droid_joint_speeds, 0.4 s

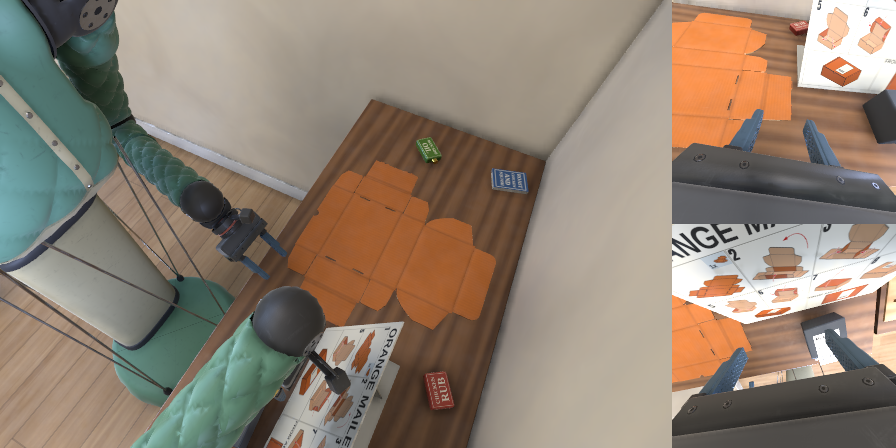R joints 57 30 -69 115 65 -104 76, 639 -22 1117, 0 0 -100, 0 -100 0, 109. L joints -31 9 -16 140 -16 -59 12, 454 162 983, 78 -1 -63, -8 -99 -8, 57. Torso joints 923. Base. Camera 748 -140 1801, -22 48 -85, 88 46 3

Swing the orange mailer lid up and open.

[-0.01, 0.01, 0.00, 0.01, 0.00, 0.01, 0.00, 0.70, 0.49, 0.60, 0.23, -0.21, 0.96, -0.39, -0.37, 0.59, 0.000, -0.001, -0.001, 0.000]
